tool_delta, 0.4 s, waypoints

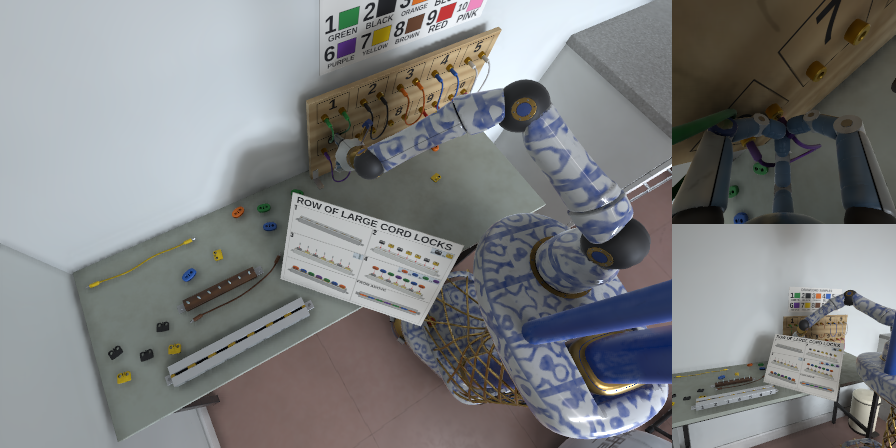R 58 875 634, -20 72 67, 59 63 -51, 5, tips 0 -7 129, 11 6 133, -11 4 133. Base. Camera 1016, 4 91 41, 100 -4 0

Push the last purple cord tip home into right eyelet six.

R501501500502500500513t500488504i505504500m495505500 B500500500
